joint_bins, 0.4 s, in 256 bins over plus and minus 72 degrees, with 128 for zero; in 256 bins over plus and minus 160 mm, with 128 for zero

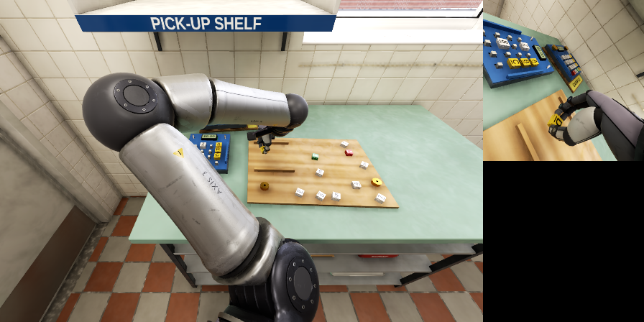R joints 132 4 -98 127 93 -63 -89, 192 -515 84, -1 0 -100, 59 -81 0, 16, tips 13 24 104, 20 52 105, 6 53 105, -8 35 47. Torso joints 588. Base. Head -67 45. Camera 82 -77 464, 28 -65 -70, -92 -39 0

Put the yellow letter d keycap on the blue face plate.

134 129 141 115 118 110 99 3 128 128 128 128 128 128 128 128 128 128 128 128 128 128 128 128 128 128
